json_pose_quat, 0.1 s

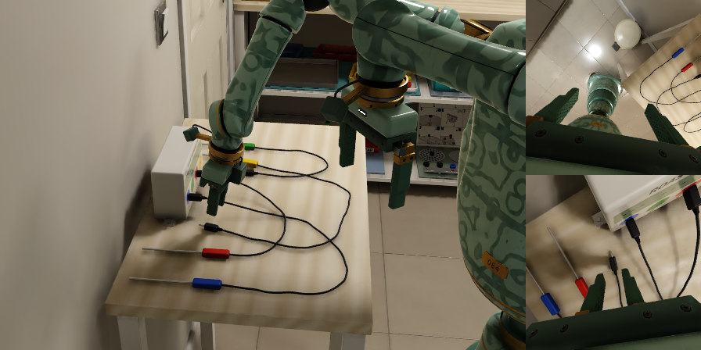R 463 -457 69, 13 -13 -98, -73 -69 0, 28. L 412 -21 364, 0 0 -100, 0 -100 0, 110. Base. Camera 924 642 878, -39 -75 -53, -89 46 1
{"right": {"position": [0.463, -0.457, 0.069], "rotation": [0.035, 0.914, -0.395, 0.084], "gripper": 0.028}, "left": {"position": [0.412, -0.021, 0.364], "rotation": [0.000, -1.000, -0.001, 0.001], "gripper": 0.110}, "base": [0.000, 0.000, 0.000]}

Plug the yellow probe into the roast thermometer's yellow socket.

{"right": {"position": [0.463, -0.458, 0.064]}, "left": {"position": [0.411, -0.021, 0.364]}}
